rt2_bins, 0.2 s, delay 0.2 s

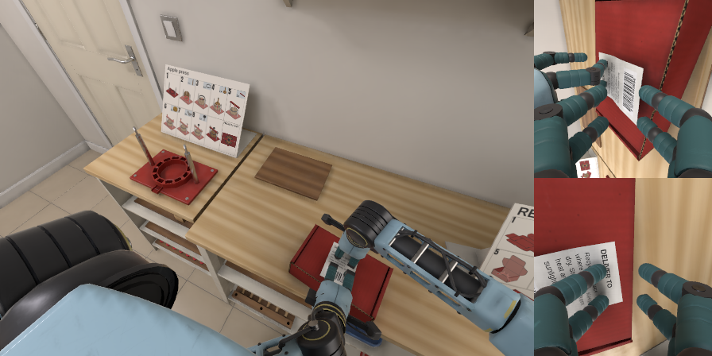R 479 22 99, 30 0 -95, 95 -2 30, 30, tips 18 -24 131, 19 23 131, -19 23 131, -19 -23 131. L 364 21 120, 76 10 -64, -64 -8 -77, 30, tips 19 23 131, 19 -23 131, -19 -23 131, -19 23 131. Base. Head 35 48. Camera 114 45 695, 55 38 -74, 57 -82 0

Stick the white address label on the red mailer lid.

0 128 128 128 128 128 128 168 128 128 128 128 128 128 128 128 128 128 128 128 126 128 128 128 128 128 187 128 128 128 128 128 128 128 128 128 128 128 128 128 128 128 128 128
